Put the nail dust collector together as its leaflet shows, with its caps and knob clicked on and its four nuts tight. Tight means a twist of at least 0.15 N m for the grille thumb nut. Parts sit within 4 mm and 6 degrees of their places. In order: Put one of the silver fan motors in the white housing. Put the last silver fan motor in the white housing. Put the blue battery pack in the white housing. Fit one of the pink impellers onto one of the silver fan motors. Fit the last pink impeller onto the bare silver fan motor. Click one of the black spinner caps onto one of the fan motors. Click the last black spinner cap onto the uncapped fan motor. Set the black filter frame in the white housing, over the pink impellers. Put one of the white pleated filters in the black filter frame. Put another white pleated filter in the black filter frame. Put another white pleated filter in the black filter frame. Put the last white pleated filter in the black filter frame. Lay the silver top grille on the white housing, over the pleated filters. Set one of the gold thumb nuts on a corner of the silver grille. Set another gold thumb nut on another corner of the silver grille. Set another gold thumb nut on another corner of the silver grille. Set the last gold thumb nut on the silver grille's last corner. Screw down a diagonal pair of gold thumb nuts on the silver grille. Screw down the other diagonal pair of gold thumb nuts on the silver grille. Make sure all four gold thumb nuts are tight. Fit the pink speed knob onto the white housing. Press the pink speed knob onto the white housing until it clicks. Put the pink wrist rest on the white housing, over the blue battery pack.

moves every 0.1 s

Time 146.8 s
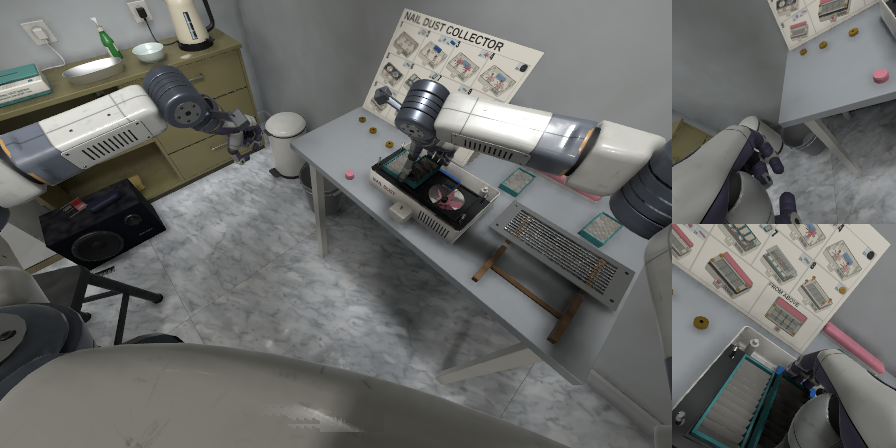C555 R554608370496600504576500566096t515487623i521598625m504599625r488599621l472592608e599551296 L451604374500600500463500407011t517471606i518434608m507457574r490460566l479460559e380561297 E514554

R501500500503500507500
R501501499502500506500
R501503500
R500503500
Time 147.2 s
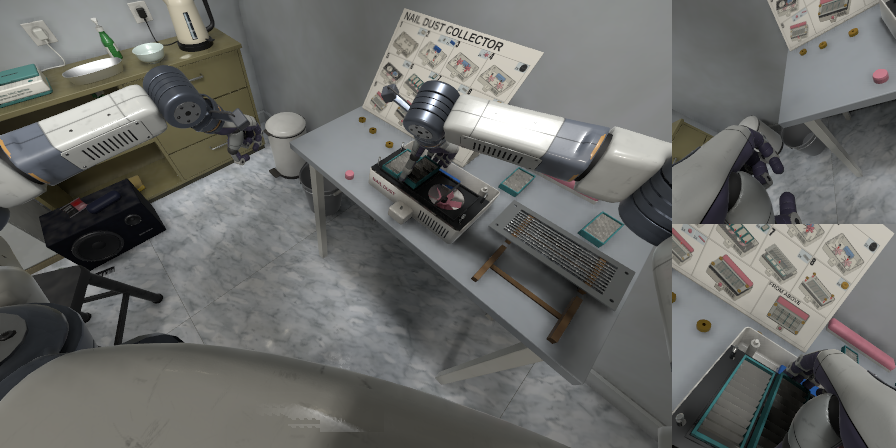C555 R554608370490599506575504566096t515487623i521598625m504599625r488599621l472592608e602553295 L451604374500600500463500407011t517471606i518434608m507457574r490460566l479460559e380561297 E514554

hold
R503501499
R506500499
R505500500
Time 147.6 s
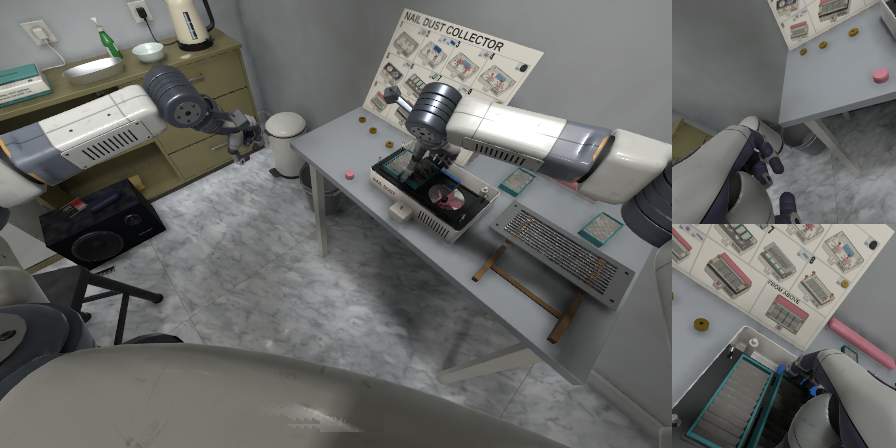C555 R555608370490599506575504566096t515487623i521598625m504598625r488599621l472592608e603553294 L451604374500600500463500407011t517471606i518434608m507457574r490460566l479460559e380561297 E514554

R502500500
R501502501500500499500
R501503501499500498500
R500504501498500496500t498516504i501492501m500495500r499498500
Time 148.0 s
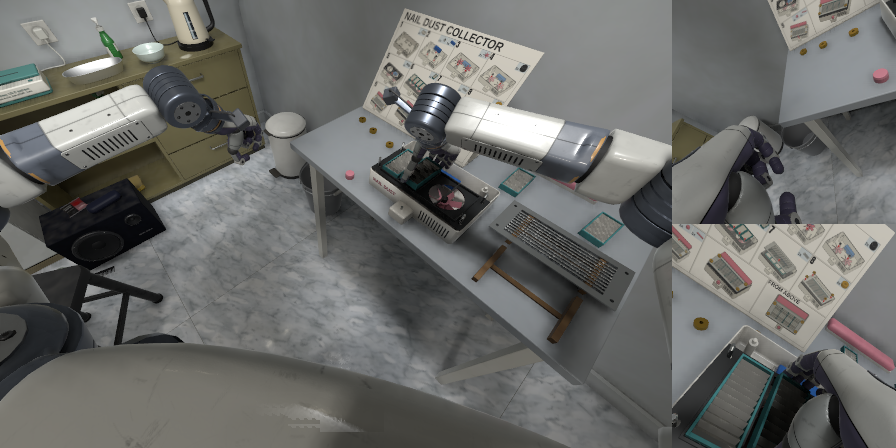C555 R555609370491599505575503566096t515486622i521598625m504598625r488599621l472592608e603553295 L451604374500600500463500407011t517471606i518434608m507457574r490460566l479460559e380561297 E514554

R499504501498500496500
R498505501498500496500
R497504501499500496500
R498502500499500497500
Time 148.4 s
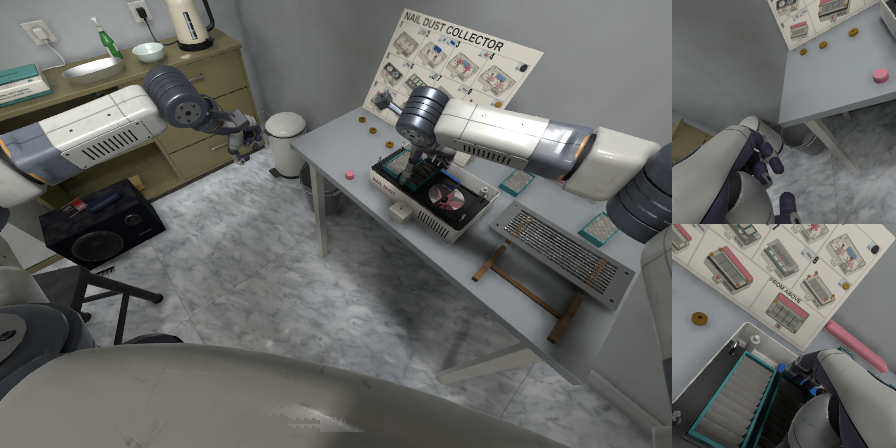C555 R555610370497600503576500565096t514487622i522598625m504598625r487599621l472592608e599553296 L451604374500600500463500407011t517471606i518434608m507457574r490460566l479460559e380561297 E514554

R498501500
hold
hold
hold
R500500500t500508502i500496500m500497500r500499500
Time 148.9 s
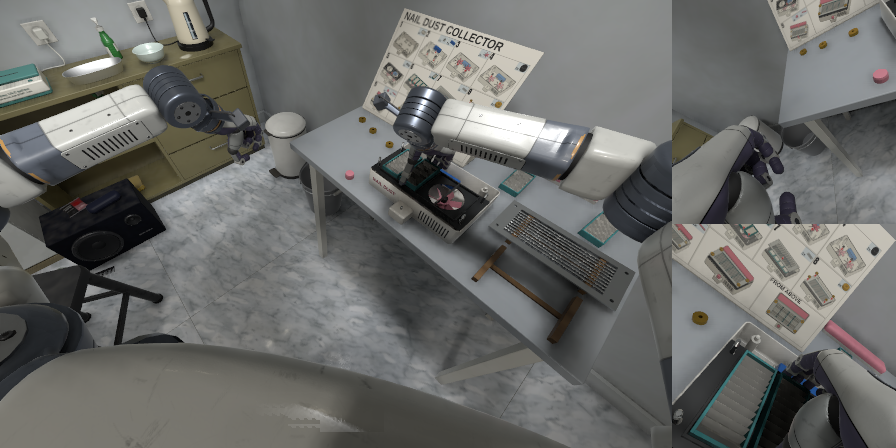C555 R554610370498600503576500565096t514487622i522598625m504599625r487599621l472592608e598553297 L451604374500600500463500407011t517471606i518434608m507457574r490460566l479460559e380561297 E514554

R500499500t501500500i500499500m500499500r500499500
R500498500t500498499i500502500m500502500r500502500l500502499
Rt500496498i500504500m500504500r500504500l500504498
Rt500492496i500512497m500512498r500511498l500511495
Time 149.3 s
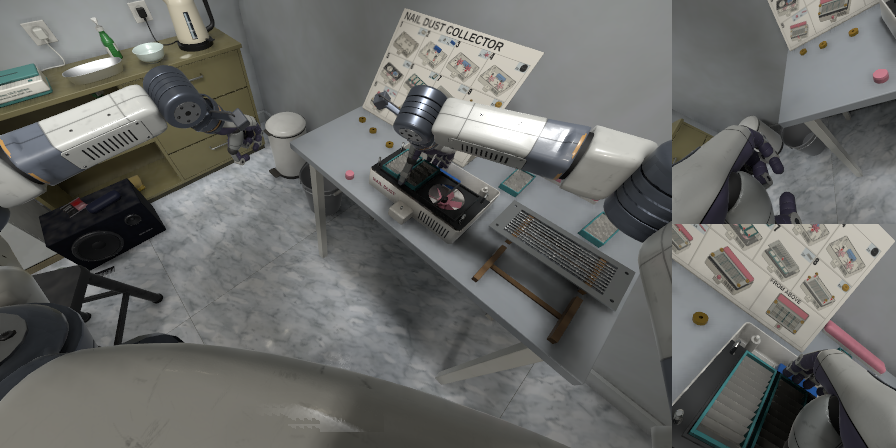C555 R554610370497600503576500565096t514483621i522602625m504602625r487602621l472595607e599553297 L451604374500600500463500407011t517471606i518434608m507457574r490460566l479460559e380561297 E514554

Rt500496497m500510498r500510498l499515492
Rt500502501i500506498m500506499
Rt502505502r501502500l500504497
Rt501504502l500503498
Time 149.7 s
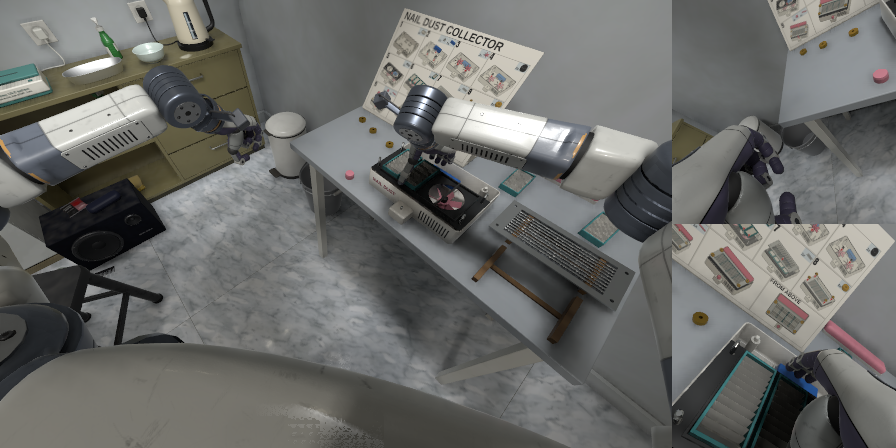C555 R554610370497600503576500565096t515483621i522610622m504610624r487611619l472606601e599553297 L451604374500600500463500407011t517471606i518434608m507457574r490460566l479460559e380561297 E514554

Ri499499500
R501495500
R503487501l500501499
R513481502e509487496
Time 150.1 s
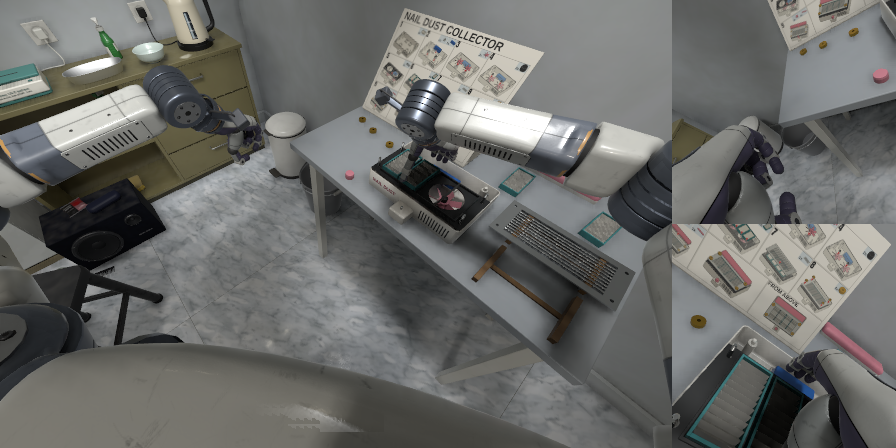C555 R555607370497600503576500565096t515484621i521609622m504610624r488611620l472608600e599552296 L451604374500600500463500407011t517471606i518434608m507457574r490460566l479460559e380561296 E514554

R529481503l500499500e516487491
R544486504e525491485
R553494505501500500500e528498482
R556498507l499502499e527498481
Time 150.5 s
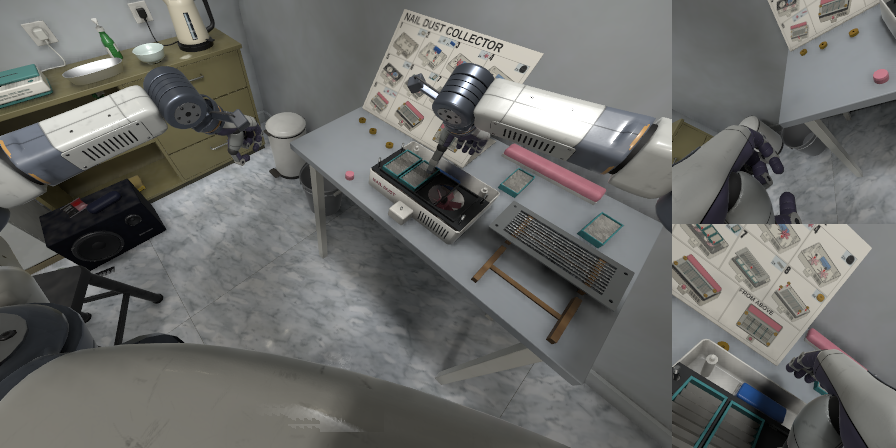C555 R572603372498600503576500565096t515484621i521609622m504610624r488611620l473604602e607549291 L451605374500600500463500407011t517471606i518434608m507457574r490460566l479460559e380561296 E514554

R557501506501501499500l499502499e524500482
R557499507e522501482
R557500506l499503498e521501481
R557500506501501500500e518500483
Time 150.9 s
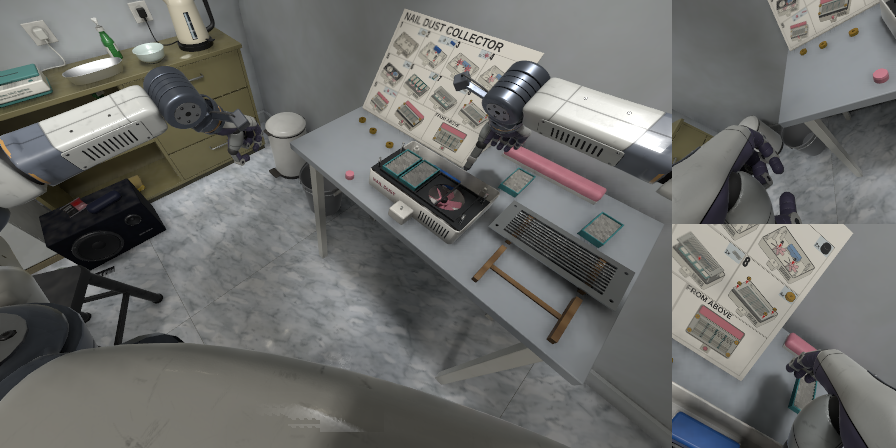C555 R595603375498600504576499565096t515484621i521609622m504610624r488611620l472607600e616549284 L451605374500600500463500407011t517471606i518434608m507457574r490460566l479460559e380561296 E514554

R556500506
R556500506l500500499
R556500506501500499500
R551505505
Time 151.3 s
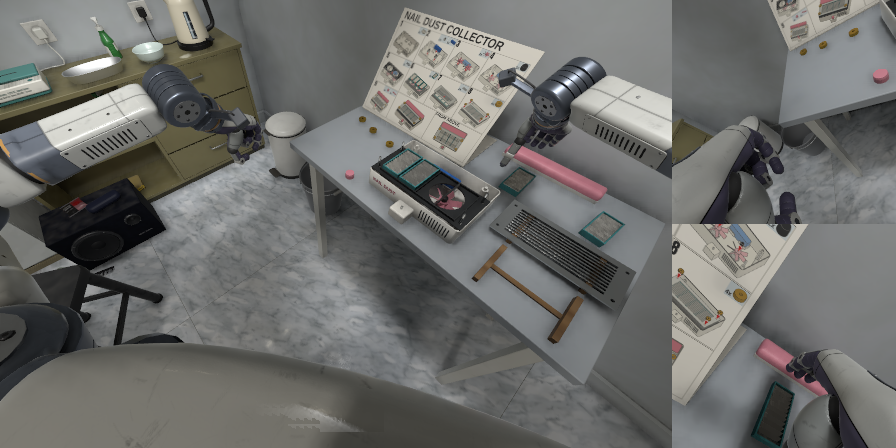C555 R617602377499600505577498564096t515484621i521609622m504610624r488611620l472605602e622549279 L451604374500600500463500407011t517471606i518434608m507457574r490460566l479460559e380561297 E514554

R541513505l500502499
R527523503l500502499e502508497
R512530502
R504530501l499502499
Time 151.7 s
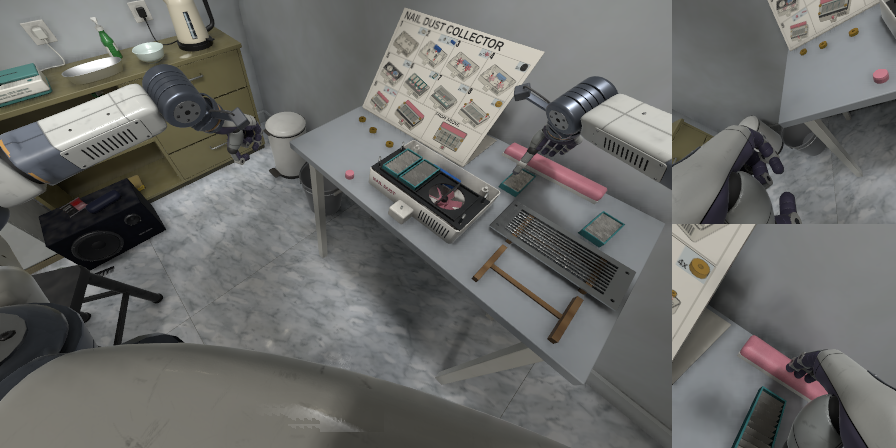C555 R626611378499600505577498564096t515484621i521609622m504610624r488611620l472607601e623553278 L451604374500600500463500407011t517471606i518434608m507457574r490460566l479460559e380561297 E514554

R500526500
R500517500
R500508500501501500500
R500502500
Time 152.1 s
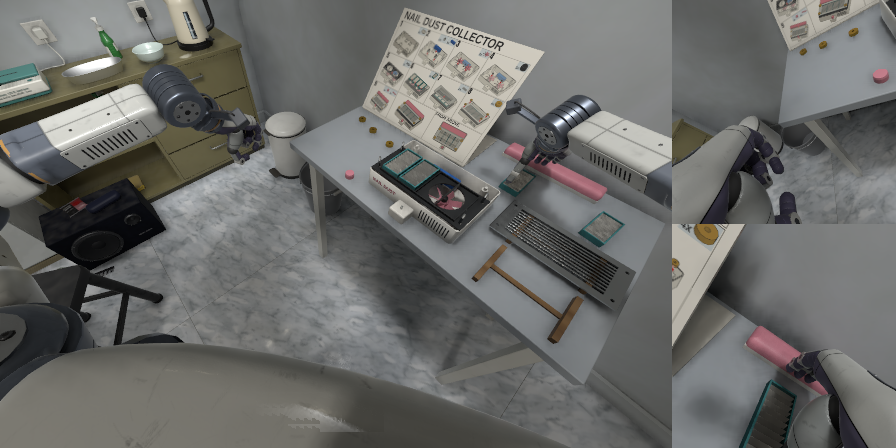C555 R626617378499600506577497564096t515484621i521609622m504610624r488611620l472608600e622556278 L451604374500600500463500407011t517471606i518434608m507457574r490460566l479460559e380561296 E514554

hold
hold
R500506500500499500500
R500511500
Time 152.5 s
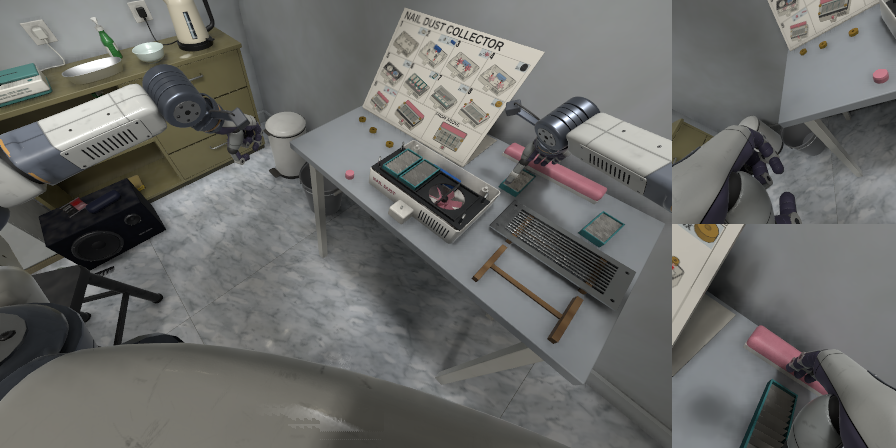C555 R626618378499600506577497564096t515484621i521609622m504610624r488611620l472608600e622557278 L451604374500600500463500407011t517471606i518434608m507457574r490460566l479460559e380561297 E514554

R501516500499499500500
R501516500
R500514500500499500500
R500511500
